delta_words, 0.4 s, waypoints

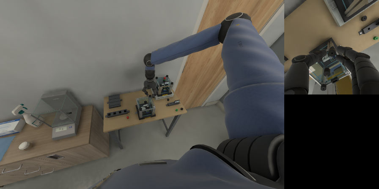R 73 690 609, 5 100 -2, 92 -6 -38, 28, tips 0 -26 176, 15 24 178, -15 25 178. Base. Head -14 48. Camera 858, 0 75 66, 100 0 0

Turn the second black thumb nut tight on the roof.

R left 1 near 2 ccw 47 open 1t500500500i500500500m500500500 B500500500 E500500
